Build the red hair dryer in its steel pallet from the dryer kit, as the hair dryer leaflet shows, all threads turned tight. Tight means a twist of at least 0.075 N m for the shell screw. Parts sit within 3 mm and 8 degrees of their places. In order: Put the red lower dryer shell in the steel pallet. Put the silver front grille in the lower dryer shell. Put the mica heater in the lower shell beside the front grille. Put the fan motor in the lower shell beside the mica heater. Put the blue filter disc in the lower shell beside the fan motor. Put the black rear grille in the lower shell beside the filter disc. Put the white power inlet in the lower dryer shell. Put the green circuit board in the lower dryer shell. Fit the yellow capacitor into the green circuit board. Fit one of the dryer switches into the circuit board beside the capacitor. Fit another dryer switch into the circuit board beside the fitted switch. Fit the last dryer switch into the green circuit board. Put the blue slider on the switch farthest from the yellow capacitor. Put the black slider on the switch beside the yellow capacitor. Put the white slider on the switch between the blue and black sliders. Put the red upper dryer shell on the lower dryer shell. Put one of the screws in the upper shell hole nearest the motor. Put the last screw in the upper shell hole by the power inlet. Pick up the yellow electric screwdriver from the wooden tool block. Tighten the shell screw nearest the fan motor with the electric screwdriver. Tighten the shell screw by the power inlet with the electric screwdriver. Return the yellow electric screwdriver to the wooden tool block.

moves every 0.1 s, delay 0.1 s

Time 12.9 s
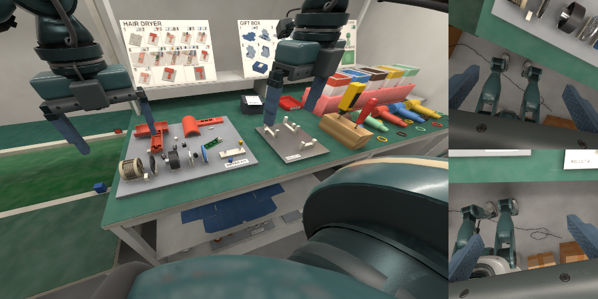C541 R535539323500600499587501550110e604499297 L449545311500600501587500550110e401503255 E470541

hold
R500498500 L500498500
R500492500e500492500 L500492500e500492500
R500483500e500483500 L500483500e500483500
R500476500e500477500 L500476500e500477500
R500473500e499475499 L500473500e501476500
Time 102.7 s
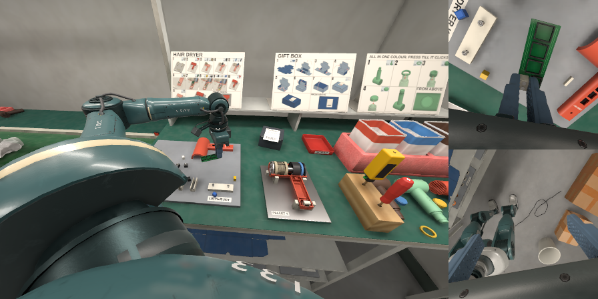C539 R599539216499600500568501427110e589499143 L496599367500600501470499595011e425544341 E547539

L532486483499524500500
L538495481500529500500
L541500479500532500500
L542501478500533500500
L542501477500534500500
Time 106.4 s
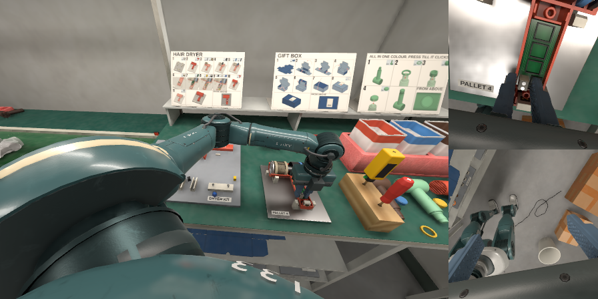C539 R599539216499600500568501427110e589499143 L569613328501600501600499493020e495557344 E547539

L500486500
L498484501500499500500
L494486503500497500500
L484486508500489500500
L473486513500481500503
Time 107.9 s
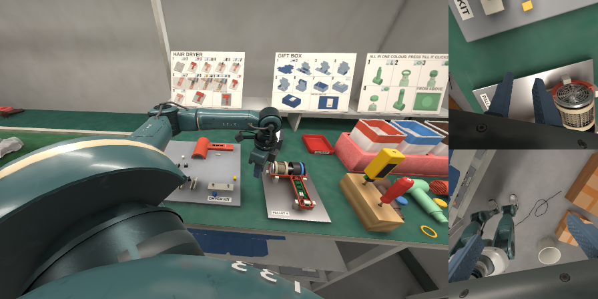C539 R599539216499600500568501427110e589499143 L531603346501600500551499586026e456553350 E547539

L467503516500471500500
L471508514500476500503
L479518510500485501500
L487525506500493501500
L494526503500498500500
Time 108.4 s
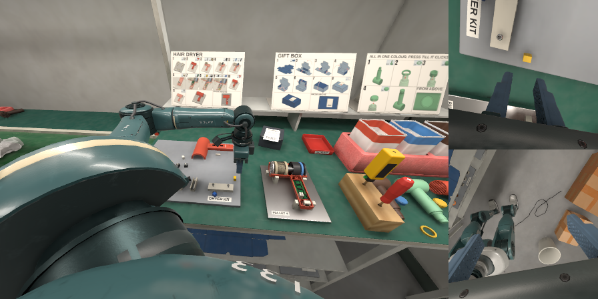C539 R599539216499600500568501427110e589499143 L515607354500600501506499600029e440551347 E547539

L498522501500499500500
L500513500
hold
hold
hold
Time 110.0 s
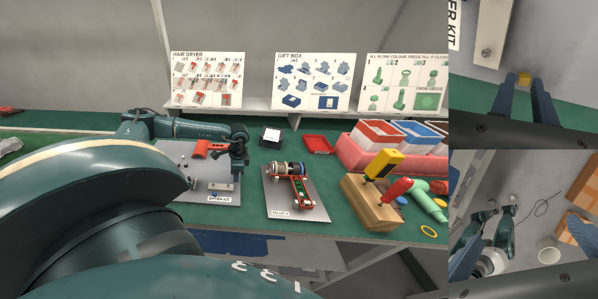C539 R599539216499600500568501427110e589499143 L513621355501600500503500600018e439555346 E547539

hold
hold
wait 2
L500489500
L501476500
L502466499
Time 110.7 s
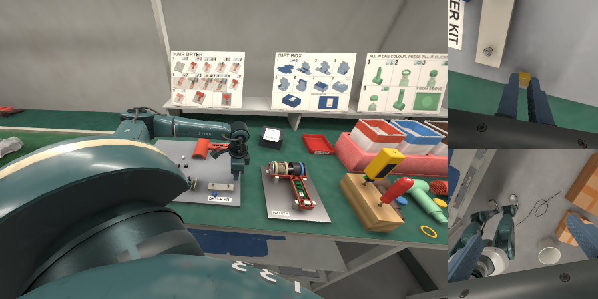C539 R599539216499600500568501427110e589499143 L513618355501600500503500600013e439554346 E547539

L504462498
L509462496
L516466494e514493506
L527479488500501500500e527498508
L538491484500501500500e538504509
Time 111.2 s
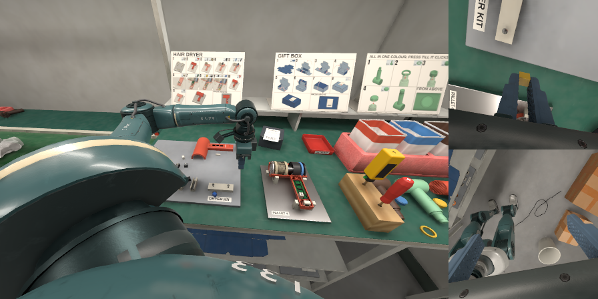C539 R599539216499600500568501427110e589499143 L518600353501600501503499600013e442550348 E547539

L546498480500501500500e547508508
L550500478500501500500e551507506
L551500477500502500500
L551500477
L551500477
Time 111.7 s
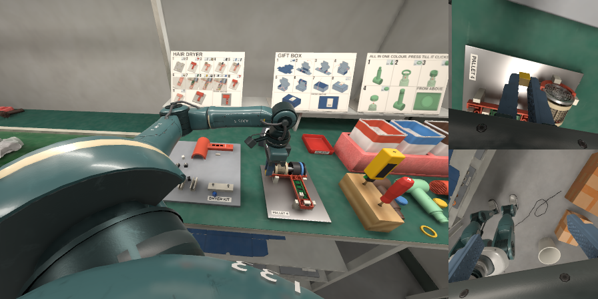C539 R599539216499600500568501427110e589499143 L543599341501600500506500600013e466553351 E547539

L550500478500501500500
L546500480
L541502482500501499500
L534507485500501499500
L527514488500501499500
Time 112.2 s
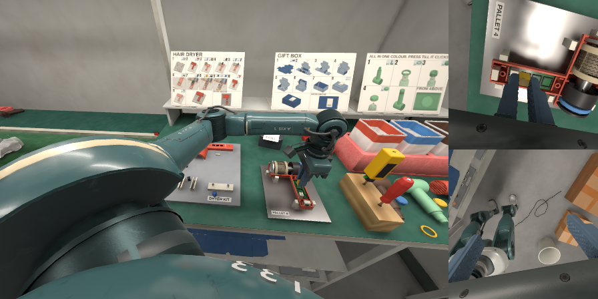C539 R599539216499600500568501427110e589499143 L567599331500600500508500600013e492554346 E547539

L517519492
L508519496
L502512499
hold
L500500500
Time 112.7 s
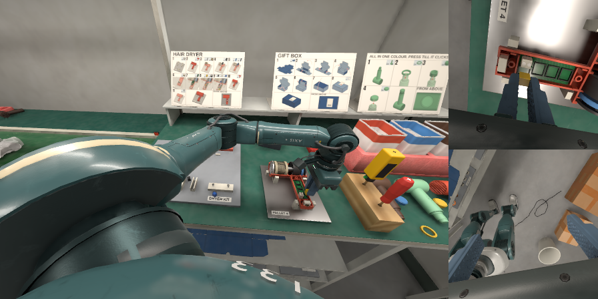C539 R599539216499600500568501427110e589499143 L574607328501600500508500600013e499557342 E547539

hold
L500501500
L500506500501500500500
L500512500
L500513500501500501500
L500510501
L500506500
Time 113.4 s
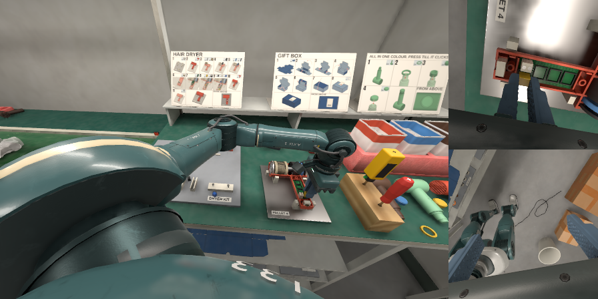C539 R599539216499600500568501427110e589499143 L574611328500600501508499600013e500559341 E547539

L500502500
hold
hold
L500501500500500500510
L500501500500500500509
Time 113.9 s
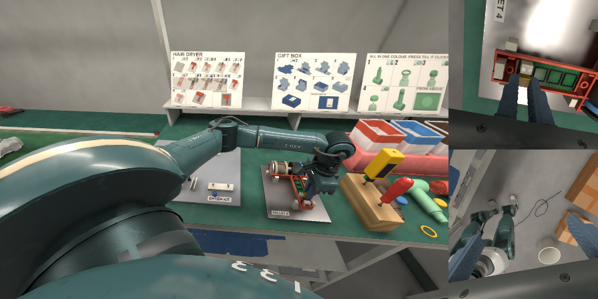C539 R599539216499600500568501427110e589499143 L574612328500600501508499600013e500559341 E547539

hold
hold
L500497500
L500491500
L498486501
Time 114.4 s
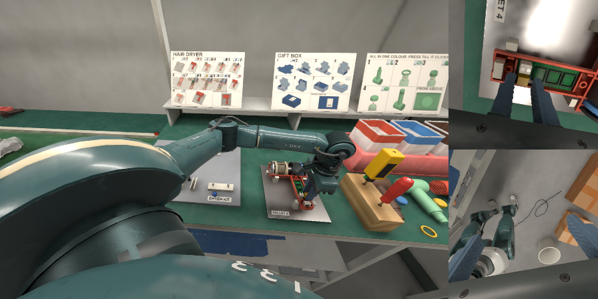C539 R599539216499600500568501427110e589499143 L574611328500600501508499600022e500559341 E547539

L494484503
L485484507500503500500
L474487511500508500500
L463492515500513500500
L454496518500517500500
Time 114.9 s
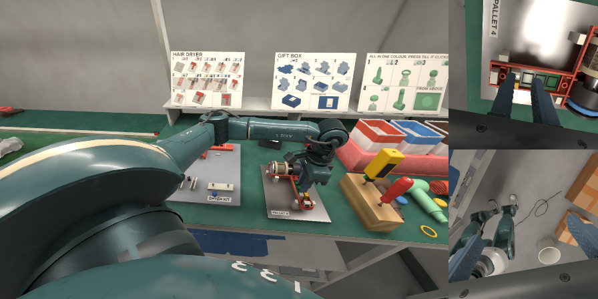C539 R599539216499600500568501427110e589499143 L565604331501600502516498599022e494556345 E547539

L449499520499519501503
L448500521499519501500
L448500521499519501500
L448500520500519501500
L448500520500519501500
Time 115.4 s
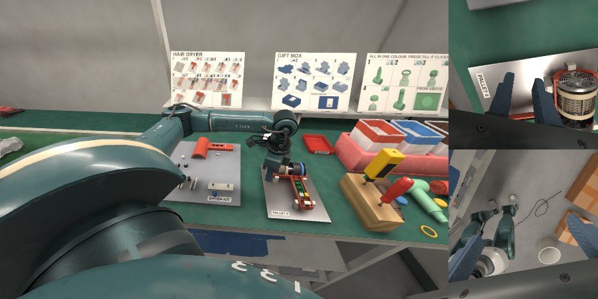C539 R599539216499600500568501427110e589499143 L539603342501600501548499588025e467554351 E547539

L448500521499519500500
L448500521499519500500
L448500521500519501500
L448500521500519501503
L448500520499519501500
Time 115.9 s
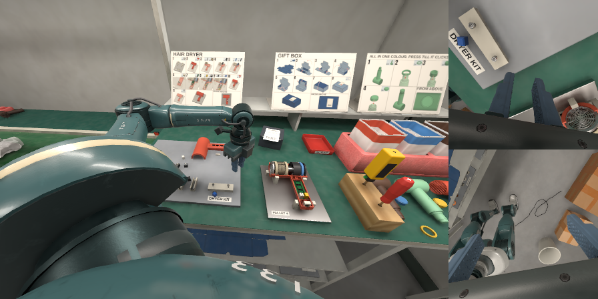C539 R599539216499600500568501427110e589499143 L512603353501600501575499566025e439549347 E547539

L448500521499519500500
L449499521500519500500
L448500521500519501500
L448500521500520501500
L449500520499519500500
